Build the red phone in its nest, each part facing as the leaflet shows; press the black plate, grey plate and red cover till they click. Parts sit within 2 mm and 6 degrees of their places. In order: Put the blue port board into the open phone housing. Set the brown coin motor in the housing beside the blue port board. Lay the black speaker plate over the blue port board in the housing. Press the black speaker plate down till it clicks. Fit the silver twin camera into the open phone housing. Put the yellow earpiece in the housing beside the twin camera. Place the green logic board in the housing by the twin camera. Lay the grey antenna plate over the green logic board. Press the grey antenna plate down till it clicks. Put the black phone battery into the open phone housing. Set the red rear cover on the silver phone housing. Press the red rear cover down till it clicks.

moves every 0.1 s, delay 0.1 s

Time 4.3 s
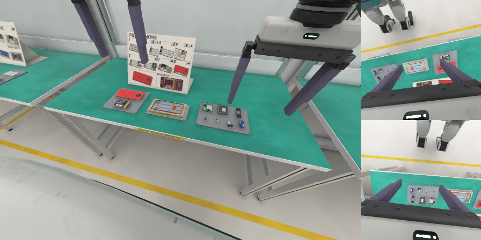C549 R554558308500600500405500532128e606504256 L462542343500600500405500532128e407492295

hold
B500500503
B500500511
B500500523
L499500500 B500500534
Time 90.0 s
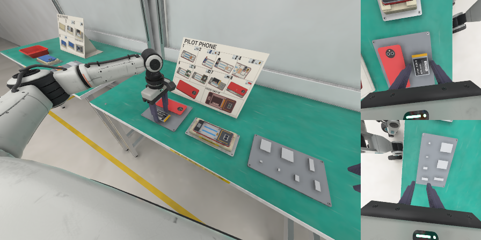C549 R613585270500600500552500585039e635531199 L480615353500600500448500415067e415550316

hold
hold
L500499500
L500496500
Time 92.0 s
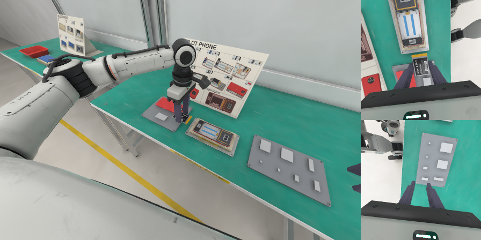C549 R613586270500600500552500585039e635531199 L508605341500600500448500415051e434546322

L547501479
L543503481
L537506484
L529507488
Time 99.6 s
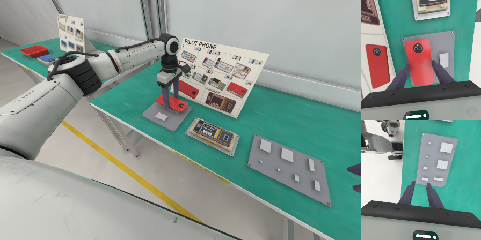C549 R613585270500600500552500585039e635531199 L493608371499600500449499414075e437545322

L530495472
L533496468500500499500
L534497467
L534497467e519498501
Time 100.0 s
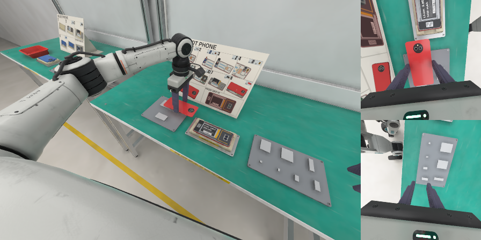C549 R613585270500600500552500585039e635531199 L506606359500600500449500414075e441545322

L535498467
L535500467500501500500
L534502467
L534503468
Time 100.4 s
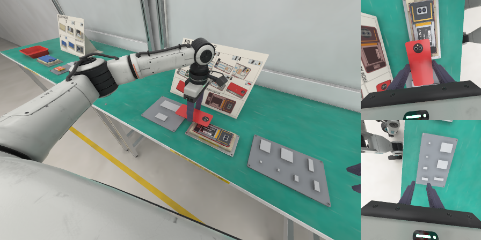C549 R613586270500600500552500585039e635531199 L521606344500600500449500414075e450546322

L531504471
L527506474
L521507480500500499500e516500497
L515508486e511502497
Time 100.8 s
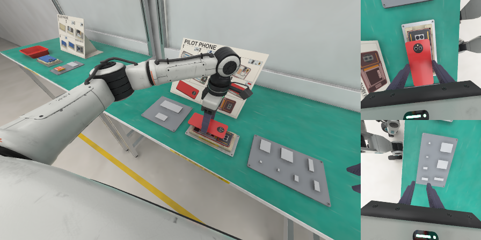C549 R613586270500600500552500585039e635531199 L536608330500600500448500414075e463547320

L509506492e507503498
L505505495
hold
hold
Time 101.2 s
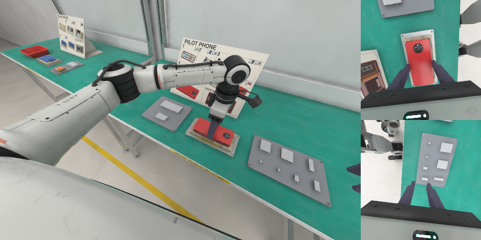C549 R613586270500600500552500585039e635531199 L540610326500600500448500414075e465548319

hold
L499502500500501500500
L499503500
L499504500
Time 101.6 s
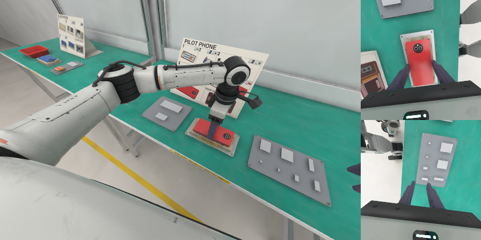C549 R613586270500600500552500585039e635531199 L540611326500600500448500415075e465548319

L500503500
L500502500
L500502501500500501510
L500501501500500501507
